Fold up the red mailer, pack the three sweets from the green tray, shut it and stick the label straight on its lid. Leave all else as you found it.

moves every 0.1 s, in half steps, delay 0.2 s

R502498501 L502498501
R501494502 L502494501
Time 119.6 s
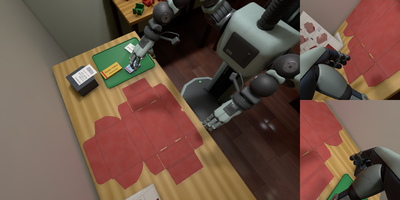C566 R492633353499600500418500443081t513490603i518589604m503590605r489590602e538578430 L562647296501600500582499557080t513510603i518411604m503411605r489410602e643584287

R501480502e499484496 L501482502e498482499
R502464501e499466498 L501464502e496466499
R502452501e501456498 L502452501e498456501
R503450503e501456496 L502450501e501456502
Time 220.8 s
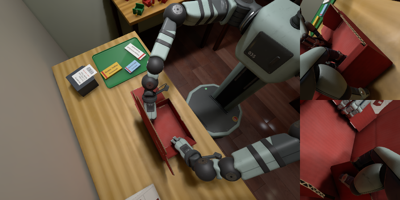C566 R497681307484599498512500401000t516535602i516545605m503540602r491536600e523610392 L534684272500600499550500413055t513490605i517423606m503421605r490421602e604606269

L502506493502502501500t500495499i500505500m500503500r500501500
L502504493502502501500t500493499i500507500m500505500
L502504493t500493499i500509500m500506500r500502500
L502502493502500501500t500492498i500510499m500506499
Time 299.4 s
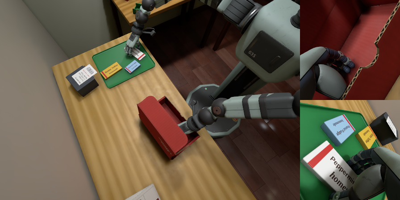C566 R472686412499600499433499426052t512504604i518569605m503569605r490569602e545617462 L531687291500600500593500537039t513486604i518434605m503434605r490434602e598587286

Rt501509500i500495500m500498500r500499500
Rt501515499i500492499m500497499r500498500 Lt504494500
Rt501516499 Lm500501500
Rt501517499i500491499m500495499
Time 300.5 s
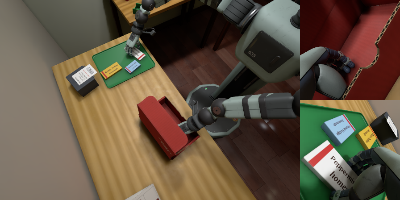C566 R473684413500600499432500426049t513506604i518567605m503567605r490567603e546617463 L530687291501600500593499537040t513487604i518434605m503435605r490434602e598587285

R548430458500504500500
R554444444502506499500
R550460431502506499500
R543472420500504500500
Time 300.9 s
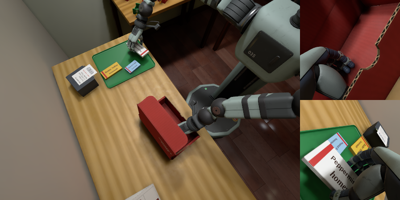C566 R481669406500600499430499428049t513506604i518567605m503567605r490567603e549618465 L530687291501600500593499537040t513487604i518434605m503435605r490434602e598587285

R534484411 Lt504493501
R528494406499502498500 Lm501499501
R523498403499504498500e458454450
R523500403 L504524501m501500500
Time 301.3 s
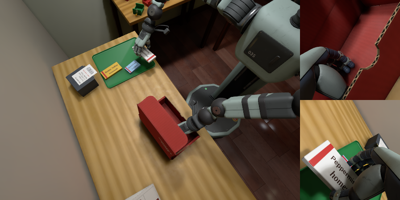C566 R490664388499600500428499430049t513506604i518567605m503567605r490567603e543610459 L530687291501600500593499537040t513487605i518434605m503434605r490434602e598587285

R521500404500502500500 Lm499501500
R522498406500502500500t499516499r500497499 Lt504493499
R522500408500504500500 Lm499500500
R521498410
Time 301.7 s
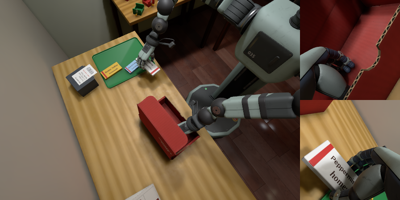C566 R495664368500600500427500432049t513506604i518567605m503567605r490567603e534600444 L530687291501600500593499537040t513488605i518434605m504434606r490434602e598587286

R518500428
R512500448 Lt504492499
R506498473
hold
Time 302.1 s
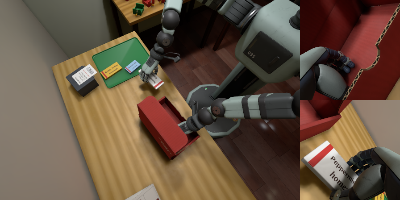C566 R499664351500600500426500433049t512506604i518567605m503567605r490567602e529594429 L530687291501600500593499537041t513488605i518434605m503434605r490434602e598587286

hold
hold
hold
hold
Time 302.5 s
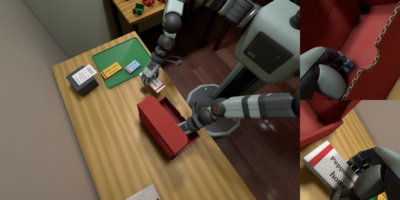C566 R499663349500600500426500433049t512506604i518567605m503567605r490567602e529593428 L530687291500600500593500537041t513488604i518434605m503434605r490434602e598587286

R499500498500502500500 L504500501t504491500m501500500
R501500496 L502474501
R517498480500500500500e493504483 L500438500t500498501
R537496462500498500500e491494463 L505410503501500504500t497505501m500501500
R550496445500496500500 L525412499506498505500t497507500
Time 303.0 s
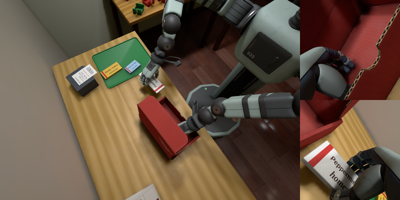C566 R499664348500600500425500434049t512506604i518567605m503567605r490567602e528594427 L530684291501600500593499537033t516480604i518434605m504434605r490434602e601582286

R558498428 L543424491512496505500m499500500e561456467
R562500421500498500500 L561446475519494509500
R561500419500496500500 L574468463527492513500
R562500421 L576482448529492514500
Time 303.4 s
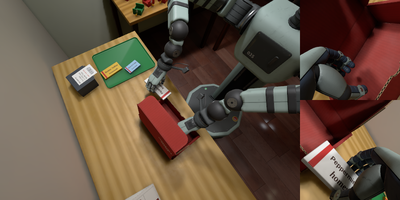C566 R509664335500600500427500432049t512506604i518567605m503567605r490567602e527589411 L536666290497600506592500539039t513486604i518434605m504434605r490434602e615572279

R559500424500498500500e510494409 L568490434529492514500
R545500420500498500500e515502410 L560496428531492514500
R527500415e520506413 L553498428533492511500t499502500i500498500m500498500r500499500
R499502413498498501500 L538500438531490505500t499506500i500495500m500495500r500495500
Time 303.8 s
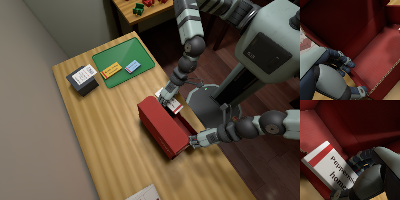C566 R521664317500600500428500431049t512506604i518567605m503567605r490567602e530587392 L550662278486595527589500545040t513487604i518434605m503434605r490434602e638575261

R474508420 L520500450531486499500t500509500i500491500m500492500r500492500
R469528445 L507500462531486493500t500511500i500489500m500490500r500489500
R478548469 L499500469531486491500t500511500i500490500m500490500r500489500
R490560488 L496500472528484489500r500493500
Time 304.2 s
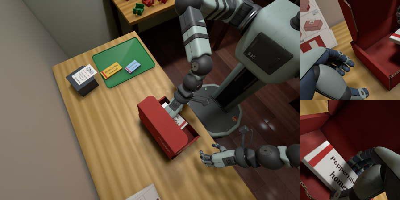C566 R520665298500600500429500430049t512506604i518567605m503567605r490567602e533591377 L557662265480586548585491552052t513493604i518428605m503428605r490428602e649583255

R498564501 L494500475528484489500t500504500m500496500
R501558504 L493500477528486488500
R501550504 L493500477529486487500
R501540504 L491502478529486487500
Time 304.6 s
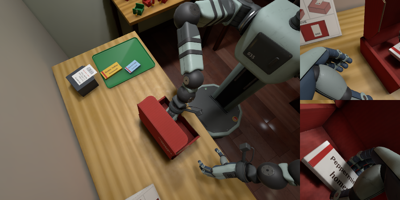C566 R518679295500600500429500430049t512506604i518567605m503567605r490567602e532599373 L555662259481575563577472557069t512502604i518420605m503420605r489419602e647586253

R499530504e496528493 L491502478528484488500
R501516502e497520497 L492500480528484488500
R502510506502500499500t500513500i499494500m500497500r500499500 L492502480528486488500
Rt500504500i500498500m500499500 L491504478529486487500
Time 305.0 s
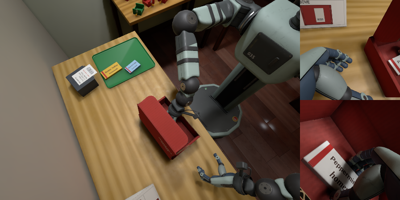C566 R517686295499600499429499430049t512505605i518567605m503567605r490567602e531603372 L553662254480562576567452557070t512502604i518420605m503420605r489419602e643590252

Rt500499500i500501500m500501500r500501500 L491502478528486489500
L494500487517492493500
R502510506i500502500m500502500r500502500
Rt501500500i500502500r500502500
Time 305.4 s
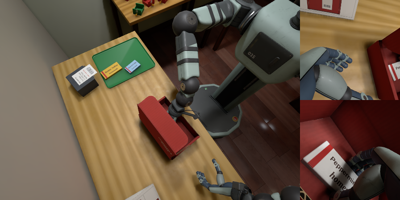C566 R517686295499600499429499430051t512504604i518567605m503567605r490567602e531603372 L551662250477547585556435551070t512502604i518420605m503420605r489419602e639595251

Rt500498500i500505500m500504500r500504500
Rt500493500i500511500m500511500r500509500
Rt500493500i500513500m500513501
Rt501493500i500514500m500512501r500506500
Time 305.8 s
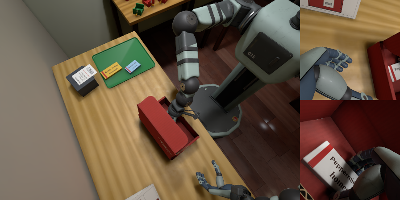C566 R517686295499600499429499430053t512503604i518569605m503569604r490571602e532603372 L551662250477546586556434551070t512502604i518420605m503420605r489419602e639595251

Rt501498500i500513500m500509501 L499498504
R499510504t500501500i500503500m500509501
Rt500503500i500496500m500504501
Rt500504501i500497501m500501501
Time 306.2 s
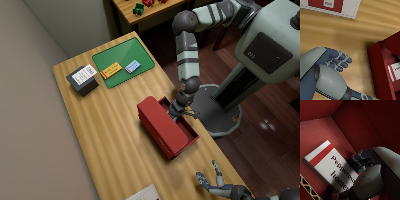C566 R518686295499600499429499430071t512497604i518584605m503576604r490578602e532603372 L551662250477546585556434551070t512502604i518420605m503420605r489419602e639595251

Rt500510501i500495501m500498501
R499496504t501516501i500493501m500497501
R501474504t501517501i500492501
R501442502 L501498502
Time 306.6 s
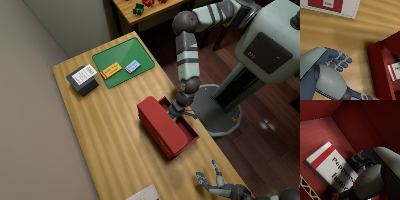C566 R517686295499600499429499430066t512499605i518579606m503576605r490578602e532603372 L551662250477546585556434551070t512502604i518420605m503420605r489419602e639595251

R500412500t499491499i500503499m500504500
R507410508t499488499m500504500
R508446514
Rt500496499
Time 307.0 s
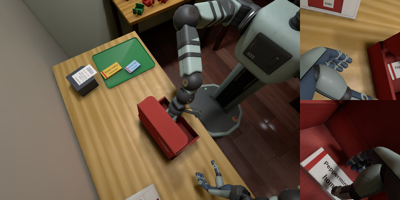C566 R517672295500600500429500430054t513508605i518575606m503576605r490578602e533593375 L551662250477546585556434551070t512502604i518420605m503420605r489419602e639595251

hold
R501498502
R507484515
R511466530
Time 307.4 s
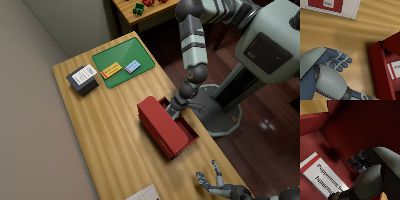C566 R518668296500600500429500430064t512501604i518578605m503578605r490578602e533591376 L551662250477546585556434551070t512502604i518420605m503420605r489419602e639595251

R519466555
R528482579
R513494592
R487496594
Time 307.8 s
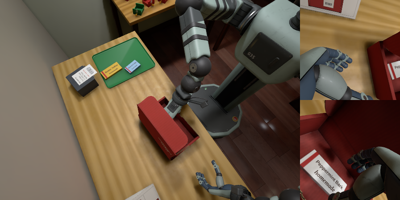C566 R521663305499600500429500430064t512501604i518578605m503578605r490578602e532586385 L551662250477546585556434551070t512502604i518420605m503420605r489419602e639595251

R462498589499504498500e478510588
R450498582e482518587
R443500580502506499500e488520585
R440498579502508499500
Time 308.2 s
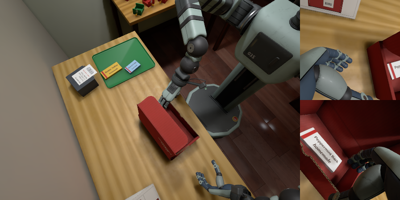C566 R517662324500600499428500431064t512501604i518578605m503578605r490578602e528587405 L551662250477546585556434551070t512502604i518420605m503420605r489419602e639595251

R440500570500516500500t500496500i500504500m500504500r500504500
R437504563500528500500t500494500i500505500m500505500r500506500
R442506551501534502500i500505500m500505500r500505500
R451506538501536502500
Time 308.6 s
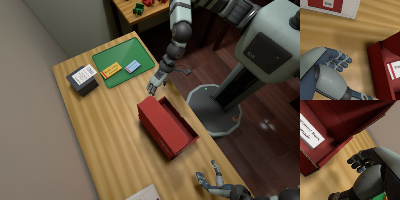C566 R504663340501600500421500439067t512500604i518580606m503579606r490580602e528590419 L551662250477547585556434551070t512502604i518420605m503420605r489419602e639595251

R457506530501536502500
R458506527502536499500
R459506525500536500500
R459506525500538500500
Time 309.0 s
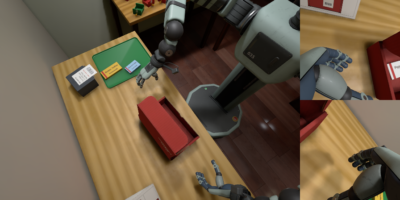C566 R493664348500600500408500462075t512495604i518583605m503583605r490583602e527590418 L551662250477547585556434551070t512502604i518420605m503420605r489419602e639595251

R458506527500538500500
R460506527501536502500 L502498501
R460506527501536502500e493512471
R459506525500536500500e493514469
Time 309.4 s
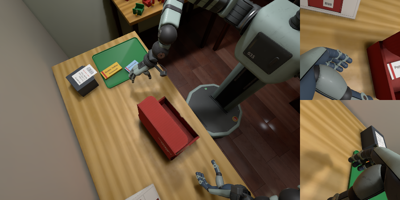C566 R485665353501600500401501486075t512495604i518583605m503583605r490583602e527590414 L551662250477547585556434551070t512502604i518420605m503420605r489419602e639595251

R460508527500536500500e495508464
R460506527502536501500e500500458
R460506527500536500500e499504454
R458506525500536500500e501508454
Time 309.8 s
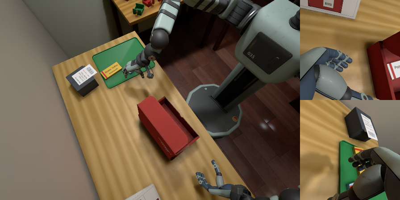C566 R474667359500600500401500517075t512495604i518583605m503583605r490583602e526591406 L551662250477547585556434551070t512502604i518420605m503420605r489419602e639595251

R458506527500536500500e501510449
R460506527501536502500
R460506527501536502500
R458508527502536499500e505532434
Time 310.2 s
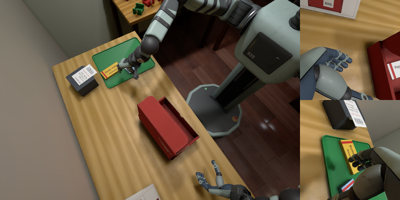C566 R465669365501600500410501543075t512495604i518583605m503583605r490583602e526593397 L551662250477547585556434551070t512502604i518420605m503420605r489419602e639595251

R462506526500534500500e505536427
R465504521501530502500e509548433
R478502517501520502500e506542452
R493498506
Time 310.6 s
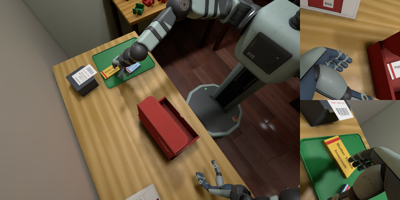C566 R456671370501600500424501566075t512495604i518583605m503583605r490583602e527601384 L551662250477547585556434551070t512502604i518420605m503420605r489419602e639595251

hold
hold
hold
R503500503500502500500
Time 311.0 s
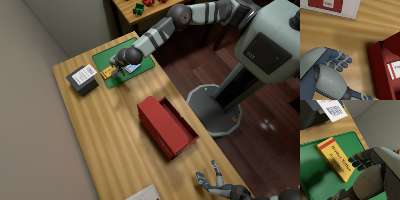C566 R454671371500600500428500570075t512495604i518583605m503583605r490583602e527603382 L551662250477547585556434551070t512502604i518420605m503420605r489419602e639595251

B502500499
B509500493
B521501484
B531501476
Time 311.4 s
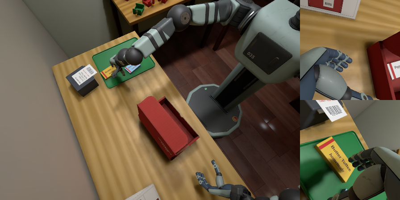C566 R454671371500600500429500571075t512495604i518583605m503583605r490583602e526603381 L551661250477547585556434551070t512502604i518420605m503420605r489419602e637595251

B536501472
B534501474
B526501480
B513500490
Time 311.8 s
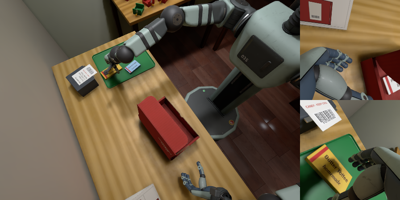C566 R442672377501600501435500576075t512495604i518583605m503583605r490583602e516604381 L530662248484546587559434546070t512502604i518420605m503420605r489419602e615595243

hold
hold
hold
hold
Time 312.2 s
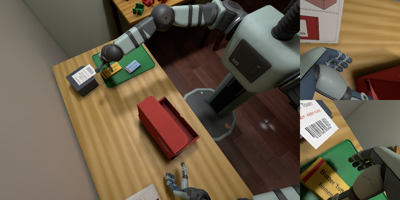C566 R439671379500600500437500577075t512495604i518583605m503583605r490583602e513602383 L523661249486547587561434545070t512502604i518420605m503420605r489419602e612594241

hold
hold
hold
hold
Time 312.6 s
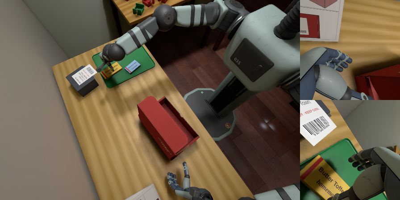C566 R439671379500600500437500577075t512495604i518583605m503583605r490583602e513603382 L523662249486546587560434545070t512502604i518420605m503420605r489419602e611595241

hold
R504520501r500501500
R506542500t500499500i500501500m500502500r500502500
R507548502
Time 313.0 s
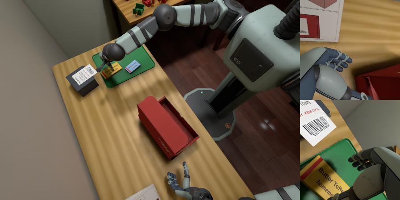C566 R439671379500600500437500577075t512495604i518583605m503583605r490583602e513604382 L524662249486547587561434545070t512502604i518420605m503420605r489419602e611595241

R507544502m500501500r500501500
R505540503498502501500
R505534503
R505518503
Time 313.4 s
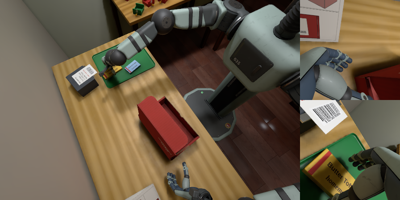C566 R440681379500600500437500577078t512494604i518584605m503585606r489585602e512609382 L523662249486547587561434545070t512502604i518420605m503420605r489419602e611595241

R502504501
hold
Rt500503500i500498500m500499500r500498500
Rt500506500i500495500m500495500r500495500
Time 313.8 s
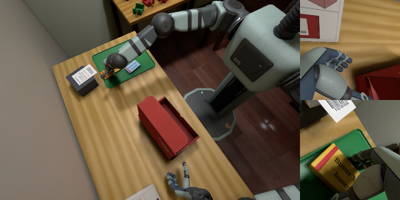C566 R440685379500600500437500578078t512494604i518584605m503585605r489585602e512611381 L523662249486547587561434545070t512502604i518420605m503420605r489419602e611595241

Rt500509500i500492500m500492500r500492500
Rt500511500i500490500m500489500r500490500
Rt500511500i500490500m500488500r500489500
Rt500506500i500491500m500489500r500490500
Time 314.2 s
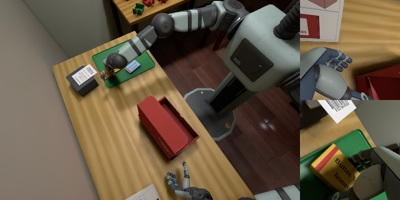C566 R440685379500600500437500578065t512501604i518578606m503579605r490579602e512611381 L523662249486547587561434545070t512502604i518420605m503420605r489419602e611595241

Rt500502500i500501500m500501500r500499500
Rt500509500i500499500m500501500r500500499
Rt500516500i500497500m500501500r500499500
Rt500518499i500493500m500497500r500499500
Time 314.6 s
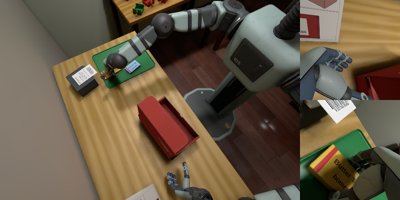C566 R440685379500600500437500578056t513505604i518573606m503573605r489573602e512611381 L523662249486547587561434545070t512502604i518420605m503420605r489419602e611595241

Rt500516499r500498500
Ri500492500m500495500
hold
Rm500495499
R505500503
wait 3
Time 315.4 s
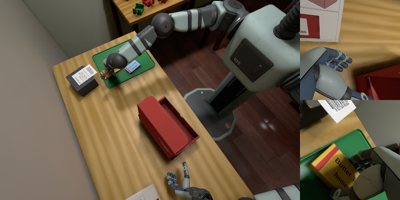C566 R440685379500600500437500578054t513507605i518573606m503574605r489574602e512611381 L523662249486547587561434545070t512502604i518420605m503420605r489419602e611595241

hold
R506498505
R506498507
R506498507
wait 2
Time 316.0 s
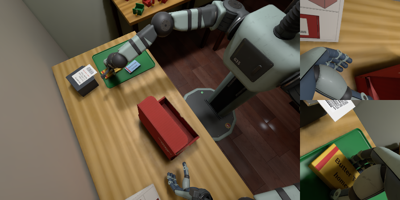C566 R440685380500600500437501578054t513507605i518573606m503574605r489574602e512610383 L523662249486547587560434545070t512502604i518420605m503420605r489419602e611595241

R507474502t499515499m501496500r501497500
R512450498501498502500
R524430489501488502500
R536426481500478500500e513418529
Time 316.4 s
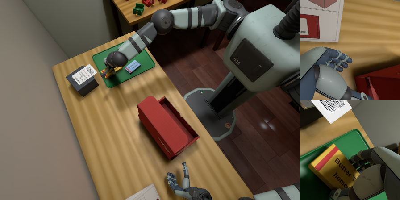C566 R441680379500600500437500577054t513507605i518573606m504574605r490574602e512606384 L523662249486547587560434545070t512502604i518420605m503420605r489419602e611595241

R544436472500470500500
R547454469499464498500
R547466469499464498500
R546474472500464500500
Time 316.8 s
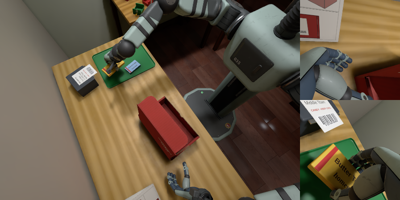C566 R449667373500600500422500562054t512507605i518573606m504574605r490574602e516589393 L524662249486546587561434545070t512502604i518420605m503420605r489419602e611595241

R546480474500464500500
R547484477500462500500
R550488479498462501500
R549492481498464499500
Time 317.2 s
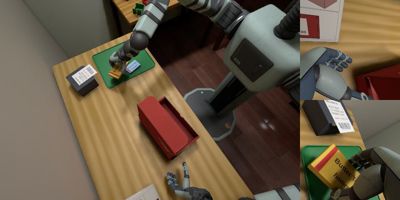C566 R459663367500600500407499538054t512507605i518573606m504574605r490574602e519581401 L523662249486546587561434545070t512502604i518420605m503420605r489419602e611595241

R549494481499464498500
R549496481500464500500
R549498481500464500500
R547498484500464500500
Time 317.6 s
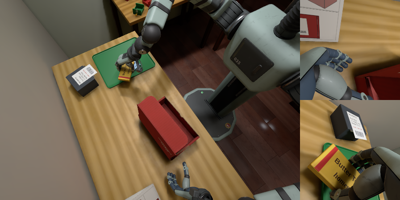C566 R470662363500600500401500511054t512507605i518573606m504574605r490574602e522577409 L523662249486547587561434545070t512502604i518420605m503420605r489419602e611595241

R547496484500464500500
R549496483500464500500e503506532
R549498483499464498500e503508532
R547498484499464498500
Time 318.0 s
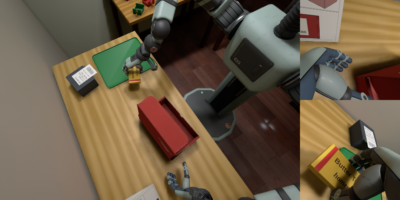C566 R480661358499600500401500483054t512507605i518573606m504574605r490574602e524576416 L524662249486546587561434545070t512502604i518420605m503420605r489419602e611595241

R549498481498462501500
R549498481498462501500
R549496483500464500500
R549498483500464500500
